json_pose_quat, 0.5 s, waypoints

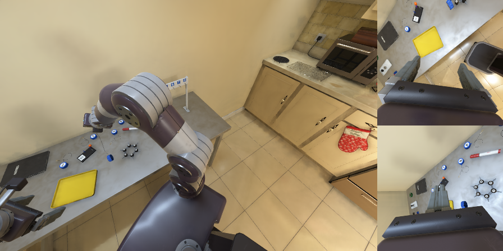R 550 -155 313, 75 4 -66, -46 -68 -57, 2. L 402 137 297, 37 -20 -91, -92 -23 -32, 94. Base. Head -58 51. Camera -19 -65 773, 33 -53 -78, -85 -52 0
{"right": {"position": [0.550, -0.155, 0.313], "rotation": [0.182, -0.839, 0.356, -0.370], "gripper": 0.002}, "left": {"position": [0.402, 0.137, 0.297], "rotation": [0.041, -0.756, 0.617, -0.213], "gripper": 0.094}, "base": [0.000, 0.000, 0.000], "head": [-1.020, 0.893]}

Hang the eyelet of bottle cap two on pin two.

{"right": {"position": [0.588, -0.169, 0.366], "rotation": [0.347, -0.679, 0.518, -0.387], "gripper": 0.000}}
